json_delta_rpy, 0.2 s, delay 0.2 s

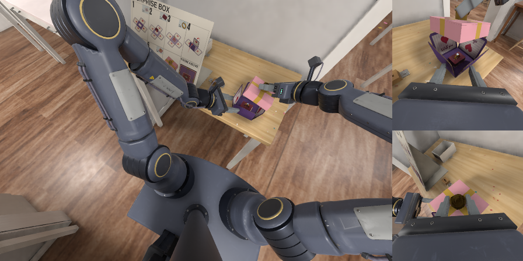R 508 -54 138, 43 68 -59, 67 -68 -29, 38. L 434 37 59, 53 -68 -50, -79 -62 0, 56. Base. Camera 27 26 592, 38 18 -91, 42 -91 0

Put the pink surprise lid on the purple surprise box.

{"right": {"position": {"x": -4.2, "y": 5.6, "z": 0.1}, "grip": 0.25}, "left": {"position": {"x": 2.2, "y": -2.6, "z": 0.6}, "grip": 0.42}}
